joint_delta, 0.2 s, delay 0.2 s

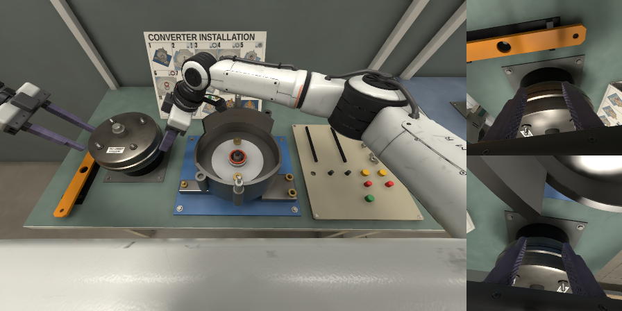R joints 78 -2 -87 68 91 -58 157, 474 205 98, 0 54 -84, -100 1 0, 61. L joints 64 64 -60 53 110 -96 77, 475 457 98, -1 -55 -84, 100 -2 -1, 61. Torso joints 337. Base. Head 0 57. Camera 140 0 518, 54 0 -84, 0 -100 0

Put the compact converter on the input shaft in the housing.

R496498499496498502498500 L495499500503499507501500 B500500500 E501500
